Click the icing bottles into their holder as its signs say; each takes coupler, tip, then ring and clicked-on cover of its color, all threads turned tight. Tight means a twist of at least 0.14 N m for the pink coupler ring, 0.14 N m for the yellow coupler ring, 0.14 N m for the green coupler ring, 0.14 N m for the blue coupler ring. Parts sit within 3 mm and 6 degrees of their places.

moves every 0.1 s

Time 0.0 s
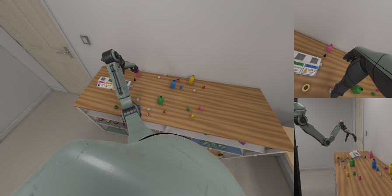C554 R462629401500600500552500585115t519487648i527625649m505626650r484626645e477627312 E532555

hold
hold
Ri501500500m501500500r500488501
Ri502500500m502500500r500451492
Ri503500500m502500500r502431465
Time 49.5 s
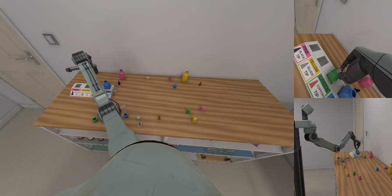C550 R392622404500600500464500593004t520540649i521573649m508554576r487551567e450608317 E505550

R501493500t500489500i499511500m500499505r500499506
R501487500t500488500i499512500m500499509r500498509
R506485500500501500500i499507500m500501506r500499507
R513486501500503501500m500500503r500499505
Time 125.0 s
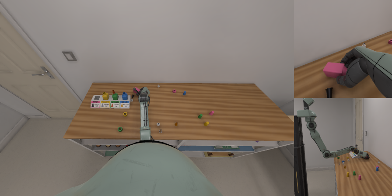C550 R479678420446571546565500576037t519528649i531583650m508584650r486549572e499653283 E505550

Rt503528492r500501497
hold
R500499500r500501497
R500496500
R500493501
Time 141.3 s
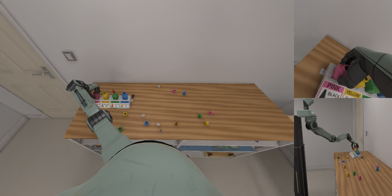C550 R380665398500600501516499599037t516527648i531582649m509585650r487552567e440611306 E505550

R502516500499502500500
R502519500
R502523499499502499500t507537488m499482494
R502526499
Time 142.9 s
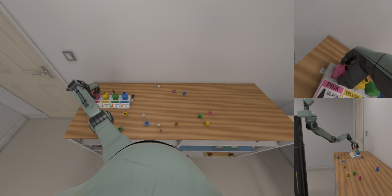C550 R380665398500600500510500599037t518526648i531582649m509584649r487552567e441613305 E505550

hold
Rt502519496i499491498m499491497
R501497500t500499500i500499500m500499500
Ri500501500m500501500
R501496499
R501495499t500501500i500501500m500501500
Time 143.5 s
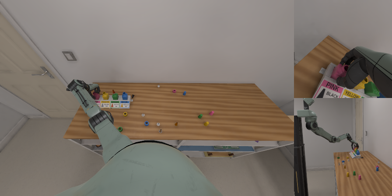C550 R380664398500600500511500599042t518524648i532584650m509586650r487552567e441613305 E505550

R501493500t500499500
R500488500t500496500i500504500m500504500r500500501
R500483500t501492500i499509500m500508500r500498505
R500478500t501495500r500499506
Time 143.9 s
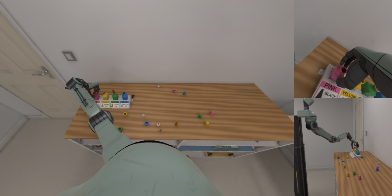C550 R380659398500600500510500599051t518520648i531589650m509590650r487551569e441613305 E505550

R500474500t501498500r500499506
R500471500t501501500i500501500m499501500r500499506
R500472499r500498505
R500476500r500498504
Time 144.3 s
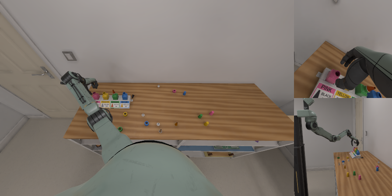C550 R380649398500600500510500599056t519518648i531594650m508594650r487550576e440610307 E505550

R500481500
R501488500
R500493500r500500501
R500496500
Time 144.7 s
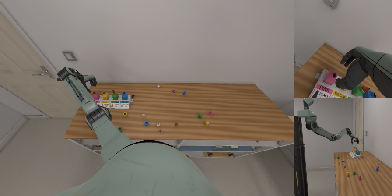C550 R380641398500600500510500599056t519518648i531594650m508594650r487548579e439608308 E505550

R500499500
hold
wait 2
Rt500497501i499505501m500494498
Rt500487502i496515502m499476485
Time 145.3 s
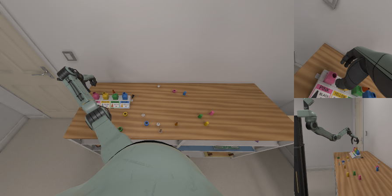C550 R380641398500600500510500599058t519516649i530597651m508589648r487548580e439607308 E505550

Rt500477501i494523501m499462462
Rt501475498i493521498m500470452
Rt501483497i493514496m501485464
Rm501499482
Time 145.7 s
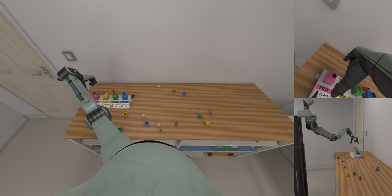C550 R380641398500600500510500599076t520490648i522618651m507553599r487548580e439607308 E505550

Rm501499491
Ri499506498
hold
hold
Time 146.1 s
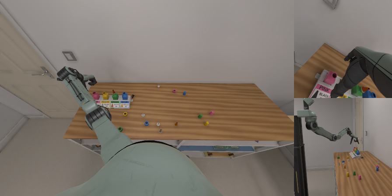C550 R380641398500600500510500599080t520487648i520622649m508552590r487548580e439607308 E505550

Rt500507501i500496500
Rt500511501i500492501
Rt500512501i500491500
Rt500511500i500496499
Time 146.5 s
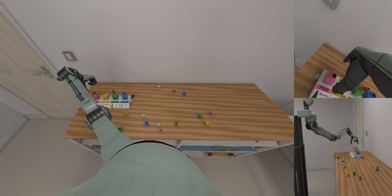C550 R380641398500600500510500599062t520500649i520610652m508552590r487548580e439607308 E505550

Rt500510500i500497498
Rt500511500i500496499
Rt499511500i499493500
Rt500510500i500491500
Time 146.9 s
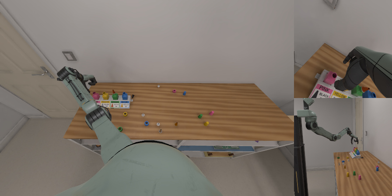C550 R380641398500600500510500599045t520514649i519604650m508552590r487548580e439607308 E505550

Rt500509500i500490500
Rt500509500i500490500
Rt500508500i500490500
Rt500509500i500490500
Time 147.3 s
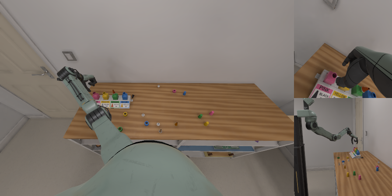C550 R380641398500600500510500599028t520524649i520591650m508552590r487548580e439607308 E505550

Rt500508500i501489500
Rt500503500i500494500
hold
Rt501507498i501492498m500500498r500500499
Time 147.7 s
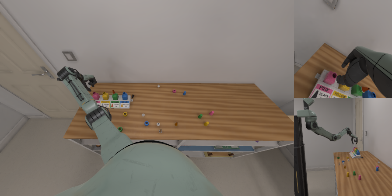C550 R380641398500600500510500599019t520529649i520583650m508552590r487548580e439607308 E505550

Rt500501500i500497500m499501500r500501500
Rt500503499i500496499m499500500r500501500
Rt500509498i501491498m500500497r500500497
Rt500499500i500502500m500500501r500499500
